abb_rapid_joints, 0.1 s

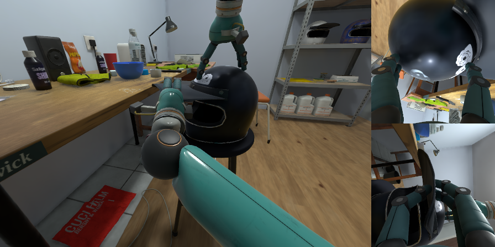R joints 40 2 -32 101 92 49 -98, 578 -32 17, 98 -11 19, -19 -4 98, 0, tips 0 -11 144, 12 5 145, -12 4 145. L joints 144 6 -115 44 -64 56 163, 644 -191 59, 39 -14 -91, -10 98 -19, 126, tips 0 75 145, 12 -74 147, -12 -74 147. Torso joints 305. Camera 177 -12 107, 89 -12 -44, -13 -99 0
T_ROB_R: MoveAbsJ [39.6,1.8,-32.5,100.8,91.9,49.1,-98.3], vmax, fine, tool0;
T_ROB_R: g_MoveTo 0.0;
T_ROB_R: Set_thumb [0.0,-10.7,144.3];
T_ROB_R: Set_index [11.5,5.1,145.1];
T_ROB_R: Set_middle [-11.5,4.1,145.4];
T_ROB_L: MoveAbsJ [143.5,6.0,-115.4,44.2,-63.7,55.6,162.7], vmax, fine, tool0;
T_ROB_L: g_MoveTo 126.1;
T_ROB_L: Set_thumb [0.0,75.4,145.3];
T_ROB_L: Set_index [11.5,-73.9,147.0];
T_ROB_L: Set_middle [-11.5,-74.2,146.9];
Set_torso [304.9];

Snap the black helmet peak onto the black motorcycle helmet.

T_ROB_R: MoveAbsJ [39.4,2.1,-32.2,101.1,92.1,48.8,-98.2], vmax, fine, tool0;
T_ROB_R: Set_thumb [0.0,17.3,128.0];
T_ROB_R: Set_index [11.5,-18.0,132.0];
T_ROB_R: Set_middle [-11.5,-19.5,130.9];
T_ROB_L: MoveAbsJ [143.5,5.8,-115.4,44.2,-63.6,55.7,162.5], vmax, fine, tool0;
T_ROB_L: Set_thumb [0.0,75.4,145.9];
T_ROB_L: Set_index [11.5,-71.0,147.6];
T_ROB_L: Set_middle [-11.5,-74.1,147.0];
